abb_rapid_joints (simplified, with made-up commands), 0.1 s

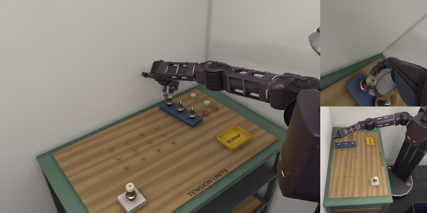R joints 74 42 -83 25 50 -81 99, 529 -551 91, 1 -1 -100, -32 -95 1, 31, tips 12 18 105, 19 62 105, 8 61 105, -8 36 48, -19 35 43. Torso joints 728. Base. Camera 292 563 837, 20 -79 -58, -97 -23 -2
MoveAbsJ [74.3,41.8,-82.7,24.7,49.9,-80.8,98.7], v10, fine, tool0;
g_MoveTo 30.6;
Set_thumb [12.5,18.5,104.7];
Set_index [19.3,62.0,105.3];
Set_middle [7.8,61.3,105.4];
Set_ring [-8.2,35.6,47.7];
Set_little [-18.6,35.0,43.1];
Set_torso [728.3];
Set_base [0.0,0.0,0.0];

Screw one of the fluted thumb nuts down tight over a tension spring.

MoveAbsJ [74.0,45.7,-84.7,32.6,51.7,-80.9,99.1], v400, fine, tool0;
g_MoveTo 36.5;
Set_thumb [12.4,15.1,104.7];
Set_index [19.7,63.6,105.1];
Set_middle [7.1,64.5,104.6];
Set_ring [-8.2,34.5,51.9];
Set_little [-18.0,33.3,46.7];
